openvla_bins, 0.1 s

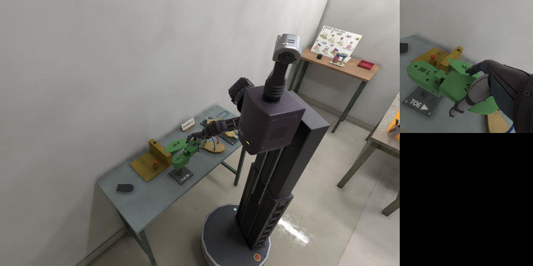R -40 76 1298, -28 84 47, -71 -51 48, 81, tips 13 -11 103, 20 87 105, 5 90 106, -8 33 56, -18 33 50. Base. Camera 1939, 2 -72 -70

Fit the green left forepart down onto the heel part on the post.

123 123 123 128 128 128 255 128 128 128 128 128 128 128 128 128 128 128 128 128 128 128 128 128 128
